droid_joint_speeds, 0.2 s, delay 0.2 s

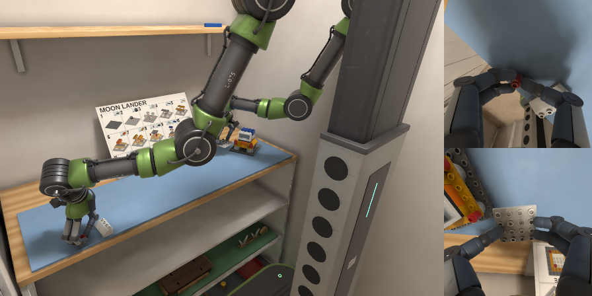R joints -30 16 77 -39 -104 -77, 514 -48 71, 0 0 -100, -20 98 0, 44, tips 0 -31 129, 12 30 131, -12 30 131. L joints 63 18 66 28 -96 68, 325 634 16, -11 13 -98, 64 -75 -17, 5, tips 0 12 128, 12 -11 130, -12 -10 130. Torso joints 725. Base. Camera -396 727 626, 69 -58 -44, -63 -77 3

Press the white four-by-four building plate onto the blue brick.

[0.45, -0.36, 0.71, 0.02, 0.29, -0.93, 0.77, 0.000, 0.000, 0.000, 0.000, 0.000, 0.000, 0.000, 0.000, 0.000, 0.00, 0.00, -0.01, 0.00, 0.00, 0.00, 1.00, 0.000, 0.000, 0.000, 0.000, 0.000, 0.000, 0.000, 0.000, 0.000, 0.000, 0.000, 0.000, 0.00]
